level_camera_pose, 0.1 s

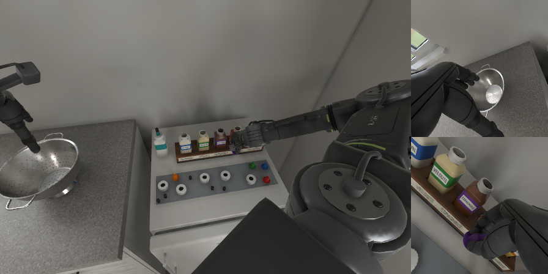R 125 589 480, 0 100 0, -26 0 97, 9, tips 13 26 105, 20 48 105, 5 48 106, -8 33 50, -17 33 45. L -329 244 239, 0 100 0, 67 0 -75, 81, tips 13 10 103, 18 -89 104, 3 -90 105, -11 -90 102, -24 -88 86. Base. Head -42 47. Camera 692, 0 73 68, 100 0 0
R531647370500600500474500597009t500500500i500500500m500500500r500500500l500500500 L418561310500600500567500425081t500500500i500500500m500500500r500500500l500500500 B500500500 E500500

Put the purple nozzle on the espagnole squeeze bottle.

R523634380500600499474501597000t500510498i499496499m500493497r500501498l500501499 E500499
